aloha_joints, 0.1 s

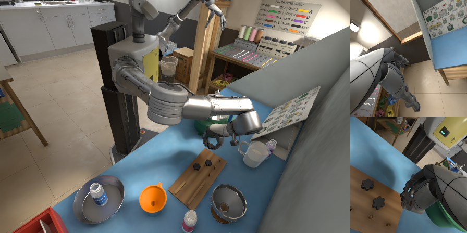R joints 90 63 -94 95 136 -88 -116, 550 -282 861, 0 0 -100, -91 40 0, 23, tips 15 30 134, 26 69 135, 7 69 135, -11 47 60. L joints -28 93 76 115 102 -98 25, 386 555 1196, 0 0 -100, -100 0 0, 104, tips 9 10 133, 25 -112 135, 7 -113 135, -11 -113 131. Torso joints 611. Base. Camera 502 -834 1464, -19 74 -65, 95 30 7
[-0.482, 1.626, 1.331, 2.009, 1.788, -1.713, 0.428, 1.00, 0.009, 0.010, 0.133, 0.025, -0.112, 0.135, 0.007, -0.113, 0.135, -0.011, -0.113, 0.131, 1.564, 1.106, -1.636, 1.654, 2.371, -1.534, -2.018, 0.22, 0.015, 0.030, 0.134, 0.026, 0.069, 0.135, 0.007, 0.069, 0.135, -0.011, 0.047, 0.060, 0.611, 0.000, 0.000, 0.000]

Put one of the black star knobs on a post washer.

[-0.482, 1.625, 1.332, 2.009, 1.788, -1.713, 0.428, 1.00, 0.009, 0.010, 0.133, 0.025, -0.112, 0.135, 0.007, -0.113, 0.135, -0.011, -0.113, 0.131, 1.610, 1.111, -1.607, 1.657, 2.383, -1.630, -2.051, 0.08, 0.016, 0.051, 0.127, 0.024, 0.058, 0.131, 0.006, 0.059, 0.131, -0.011, 0.046, 0.060, 0.611, 0.000, 0.000, 0.000]
